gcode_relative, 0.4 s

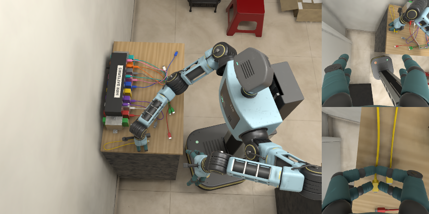R 532 -28 816, 0 0 -100, -5 -100 0, 0, tips 19 -5 109, 19 7 109, -19 12 108, -19 -12 108. L 344 229 1153, 29 -21 -93, -21 -97 15, 112, tips 19 66 131, 19 -66 131, -19 -66 131, -19 66 131. Base. Camera 522 477 2435, -8 -39 -92, -97 22 -1

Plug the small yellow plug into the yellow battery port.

T1 G91 G1 X-0.3 Y-0.6 Z1.2 A0.0 B0.0 C0.0 S0.2
